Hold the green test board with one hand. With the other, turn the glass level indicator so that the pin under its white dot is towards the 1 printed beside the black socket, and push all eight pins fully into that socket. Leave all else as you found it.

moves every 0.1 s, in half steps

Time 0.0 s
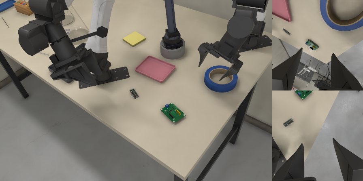C547 R452627379534587464492465407075 L537642392446581479573533441075

R500500500500500500461
R504504501501490504500
R511512502501476508500
R517520503502464512500
R519522503502458512500
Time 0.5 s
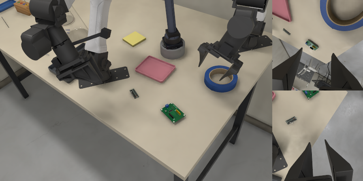C547 R454630379535589471508466406036 L537642392446581479573533441075

R519522505502458514500
R519522505502458512500
R519520503502458512500
R519522503502458512500
R519520503500458512500
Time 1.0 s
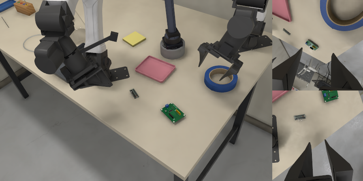C547 R460635382535592486541472413036 L537642392446581479573533441075

R517518503500458512500
R517518503500456512500
R517520503500456512500
R517520503500458510500
R517520503500458510500
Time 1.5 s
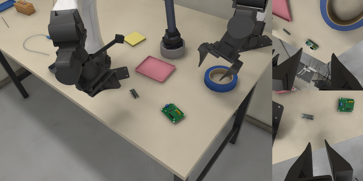C547 R464640384531595500569478431036 L537642392446581479573533441075

R516520501500458510500
R516520501500456510500
R516520501500456510500
R517520503499456508500
R515520504499458508500
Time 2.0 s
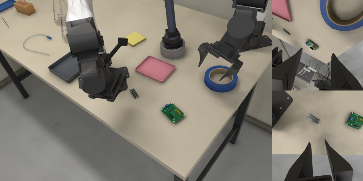C547 R468645386522597511590484458036 L537642392446581479573533441075

R514520502499458508500
R514520502499458508500
R516520501499456508500
R516520501499456508500
R518518501499456508500
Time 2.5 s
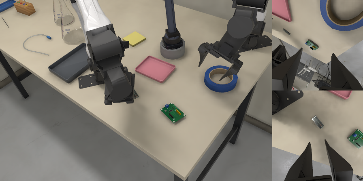C547 R472650388511598518599491490036 L537642392446581479573533441075

R518518501497458509500
R518518501497456509500
R516520501499456508500
R516520501499456508500
R519520503499458506500
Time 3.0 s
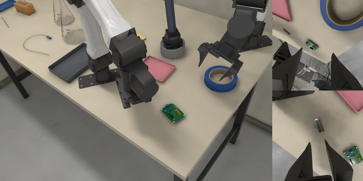C547 R475655390498598520597497524036 L537642392446581479573533441075

R521518505499456506500
R518514501499466506500
R512508498
hold
hold
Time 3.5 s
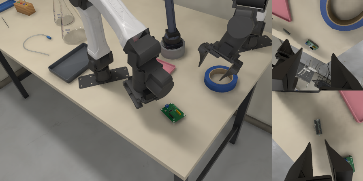C547 R477657391491598519592500540036 L537642392446581479573533441075

R503514504501498494500
R500528514502500489500
R496542523504500489500
R494544523505500491500
R496536515
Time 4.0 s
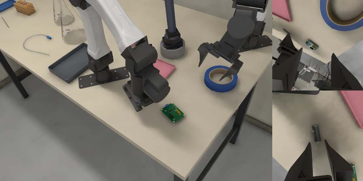C547 R477664395497597522592494539036 L537642392446581479573533441075

R499528508
R501518504
R499510504502500500500
hold
hold
R499506504502500500497
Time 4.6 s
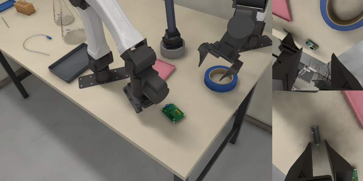C547 R477666395498598521592494539035 L537642392446581479573533441075

hold
R499506506502500500497
hold
R501506506504502499497
hold
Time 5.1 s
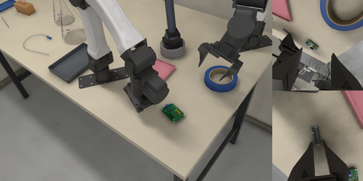C547 R477666395498598521592494539027 L537642392446581479573533441075

R501506506502500500497
hold
R501506504504502499497
hold
R503506506502500500497
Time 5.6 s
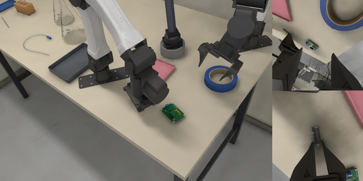C547 R477666395497598521592494540018 L537642392446581479573533441075

hold
R501506504504502497497
hold
hold
R503506506502500500500
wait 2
L497498494513490504460
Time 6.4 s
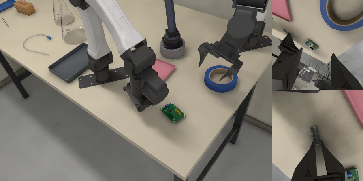C547 R477666395497598521592494540017 L537642392446581479573533441075

R502502502 L494494489524480508460
R503478495493502497500 L491490483532472511460
R508456488483502493500 L490488479532470511478
R514450477468506489500 L490490479534470511500
R521460470459508487500 L490490479534470511500
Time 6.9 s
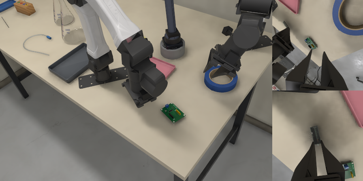C547 R477661394500599513592495539017 L535640389444582486580549465028

R523470466457510485500 L492490479534470511500
R519478468459512485500 L494490479532470511500
R518482473461514486500 L496490478534470511500
R518482473461514484500 L496490478534470511500
R521482470463516484500 L496490476534472511500
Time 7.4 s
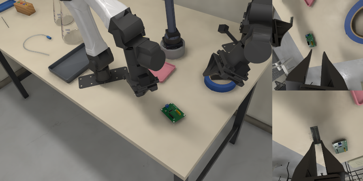C547 R483655386512597479595495532017 L534638385440580493580560498028

R523482468463518482500 L498490476534472511500
R527482465464520480500 L500490474534470511500
R527482465464520478500 L500490474534470511500
R529480465466520477500 L502492473534470511500
R533478464468522477500 L502492473536472510500
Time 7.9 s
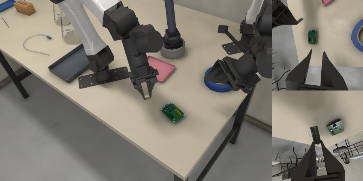C547 R489651378521584450597487520017 L534637379435576499572561531028

R535478466471524474500 L504492475536472508500
R537478467471524474500 L502490473536472508500
R539480469473526472500 L504490473536470510500
R543482468475526472500 L506490473536470510500
R545482468477526471500 L510490474536472510500
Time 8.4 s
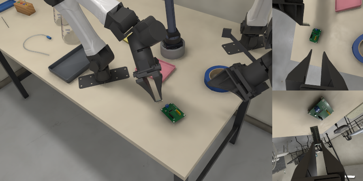C547 R498646370525566429595469505017 L535635374430572505558552562028

R545484468479524471500 L510488472536472508500
R548484472481524469500 L512490472536472508500
R550484473483524468500 L512490472536472510500
R554478473482524466500 L513492471536472510500
R557474474482524466500 L515492469536472510500
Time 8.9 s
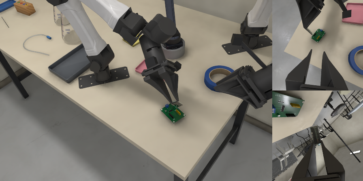C547 R510641363524547415584446494017 L537633369425565508540535585028

R559472478484524464500 L515492469536472510500
R564470481484522462500 L517492469536472510500
R566468483483522458500 L517492469536474510500
R568466485483522456500 L517492469536474510500
R569468487485520458500 L517492469536474510500
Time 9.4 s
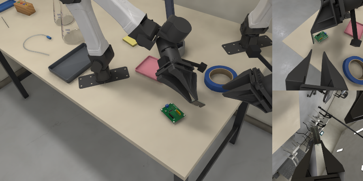C547 R523636359519529406564424489017 L541631363419558509519511598028

R565472491487516462500 L515494471536474510500
R546478494491510473500 L508502474534476511500
L499508480530480509500
L494510489521488507500
hold
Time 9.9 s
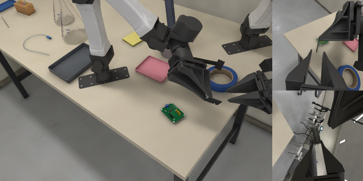C547 R530633358516522404550414489017 L542630358415552508504490599028

hold
R508494499 L502510500507498503500
L498512500507498505500
L486520502504500512500
L478528502501502518500
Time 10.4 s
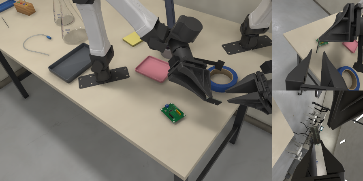C547 R531633358516522404550414489017 L541631358413550508503490599028

L468532503501502518500
L461530507503502516500
L463516508502502510500
L471504507501502506500
L483500505
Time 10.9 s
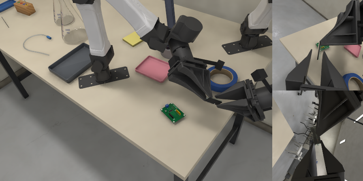C547 R531633358516522404550414489017 L535636359410542508505492600028

L491498506500500502500
L495494505
hold
L494490503498502502500
L493496505498504502500
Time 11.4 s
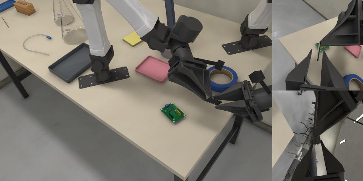C547 R531633358516522404550414489017 L534637359410542509505491599028

L490500504
L492502501500504502500
hold
hold
hold
L496502499498502502496
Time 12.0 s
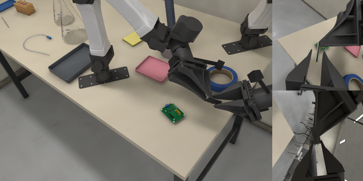C547 R531633358516522404550414489017 L533636359410542510507491599028

L498500500
L498500500498500500496
hold
L496500501500500500496
hold
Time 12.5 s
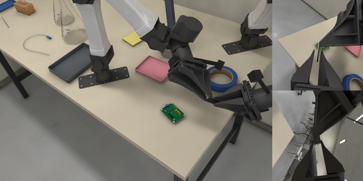C547 R531633358516522404550414489017 L533636359410542509507492599016

L498500502502500502496
hold
L496500503500502500497
hold
R508492499499502494500 L498500500500500500497
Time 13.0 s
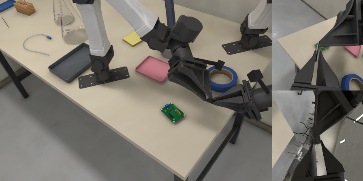C547 R531633358516522404550414489017 L533636360410542510507492599009

hold
hold
R508490501499500494511
hold
hold
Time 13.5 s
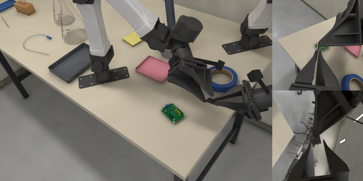C547 R531633358516521404550414489028 L533636359410542509507492599006

hold
R505492503499500496500
R486488523500498502500
R464488542502494510500
R453496546504488522500
R453512534505482530500 L496502501500502498500
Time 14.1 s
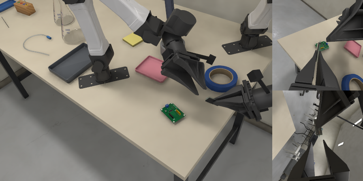C547 R525632364519524405557419491028 L533636359410542510507492599006

R460528525508478537500 L491512508494508489500
R462534527509476539540 L484520513486516478500
R461534523509476539540 L480522515481522471500
R461534521507474539531 L481522517481524471500
R463534522506474537500 L485522519481526471500
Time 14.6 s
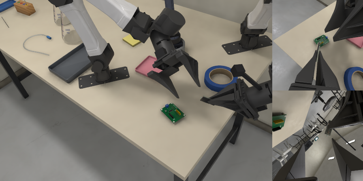C547 R518638370528537411580440501070 L530639363420558515519502598006

R464534524506474537500 L489524518481526471500
R465532524508474537500 L492522515481528471500
R467534522508472537500 L494520515483528470500
R467536522508472535500 L496518513483530472500
R467536524508470535500 L498518512484530474500
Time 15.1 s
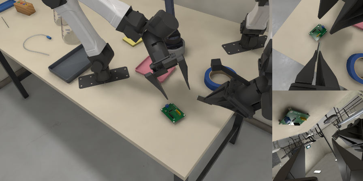C547 R511645375535550421591463517070 L529643366439577520541509591006

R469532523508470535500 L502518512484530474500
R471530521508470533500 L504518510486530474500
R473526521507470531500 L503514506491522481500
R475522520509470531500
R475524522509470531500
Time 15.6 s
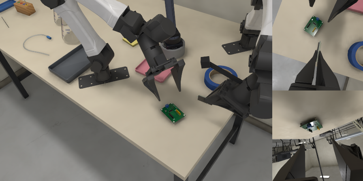C547 R505652380537565434592486538070 L530645368453586521556510583006

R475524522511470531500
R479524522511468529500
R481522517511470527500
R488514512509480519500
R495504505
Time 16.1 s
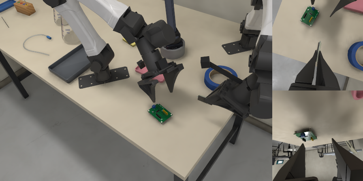C547 R501658384536577447583500555070 L530645368453586521556510583006

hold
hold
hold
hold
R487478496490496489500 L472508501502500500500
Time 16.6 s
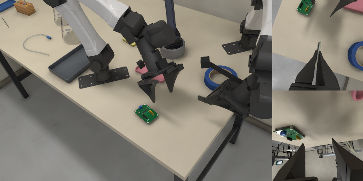C547 R500658384536577447583500556070 L530645368453586521556510583006

R473458494482494477500 L441510500504496499500
R457444497474494468500 L417512500506492499500
R449450496477494471500 L409512499506492499500
R443488499488492490500 L416510498506492499500
R441530502502492510500 L431510497504494499500
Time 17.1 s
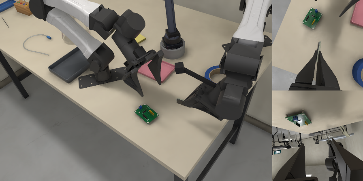C547 R490648383551560438580494560070 L513647368453586522551506586006

R454558504512494524500 L455508499504496499500
R472556501516496526500
R488538498513498518500
R494520499
hold
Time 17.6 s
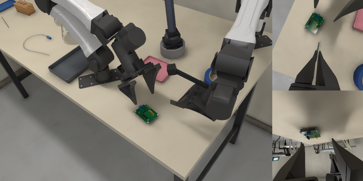C547 R485657383543571445579499561070 L510647368453586522550505586006

hold
R490510491509496507500
R482524487520496509500
R479534483524496508500
R483540485521496505500
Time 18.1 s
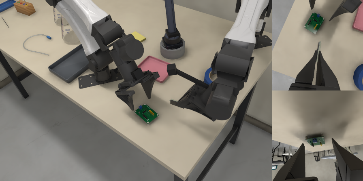C547 R482663381540580455578496562070 L510647368453586522550505586006

R492532487511496502500
R498524490
R500518498
hold
hold
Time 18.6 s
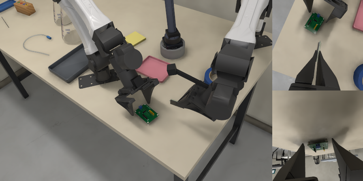C547 R481666380541581457578495563070 L510647368453586522550505586006

hold
R498504502502500502496
R498502502
R498502500500500500496
hold
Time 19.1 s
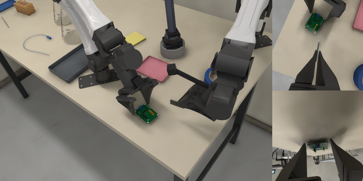C547 R481666380541581457578494563062 L510647368453586522550505586006

R500502500500500502496
hold
R498502500500500500496
hold
R498502500500500502496
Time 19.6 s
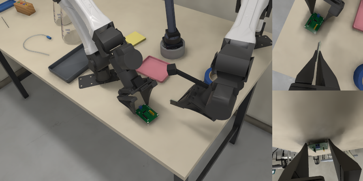C547 R482666380541581457578494563051 L510647368453586522550505586006

hold
R498502500500500502496
hold
R500502500500498500500 L490506500
R512500500500488500500 L472512501500502500500
R526498500500474500496 L452520504500504498500
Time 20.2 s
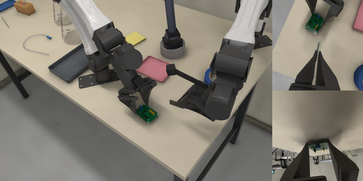C547 R482666380542581458576494565049 L508647368453586522550505586006

R535498500500468500500 L442524508
R537500502500464498500 L446522507
R537500504500464498500 L466516504500502500500
R535500504500466498500 L481510497
R527500506 L491508497
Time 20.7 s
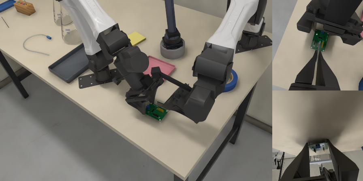C547 R489666380550581469558495582049 L499650370454586523552505585006

R517500503500488498500
L496508501502500498500
hold
hold
L491510506498502500500
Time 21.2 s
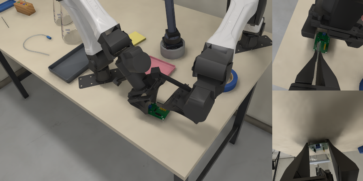C547 R490666380551581471555495583049 L499650369454586523553506585006

L489512506
R509500503
L497504505500500498500
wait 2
R509500503502496500511
hold
